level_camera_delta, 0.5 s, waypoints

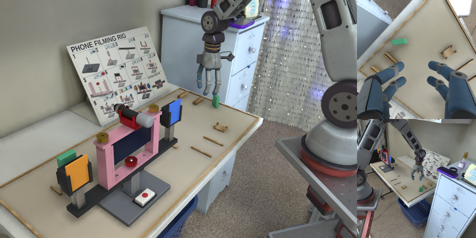R 148 488 1035, 1 100 -2, 26 -2 -97, 49, tips 19 -33 147, 18 33 147, -18 31 146, -18 -32 147. Base. Camera 1429, 4 52 85, 100 -7 0

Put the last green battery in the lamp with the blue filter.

R535538556502491501501t500499500i500500500m500500500r500500500 B500500500
